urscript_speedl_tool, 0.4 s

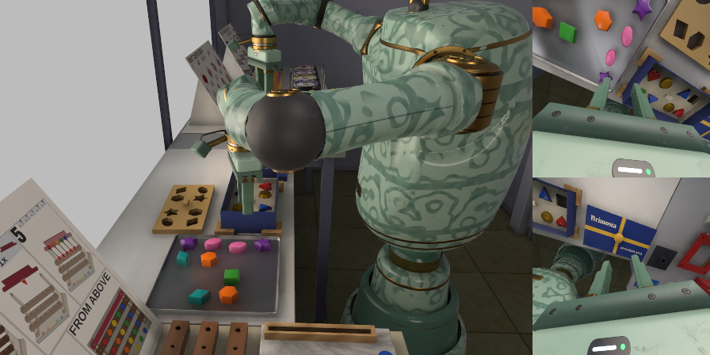R -9 295 1155, 0 100 0, -47 0 88, 36. L -47 409 736, -1 100 1, -24 -1 97, 37. Base. Camera 1367, -1 43 90, 100 1 0

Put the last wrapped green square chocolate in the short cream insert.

speedl(in_tool([0.000, 0.000, 0.000, 0.00, 0.00, 0.00]), a=5) # right
rq_move(172) # right
speedl(in_tool([0.093, -0.204, 0.026, 0.00, -0.02, 0.33]), a=5) # left
rq_move(169) # left
set_base([0.000, 0.000, 0.000])
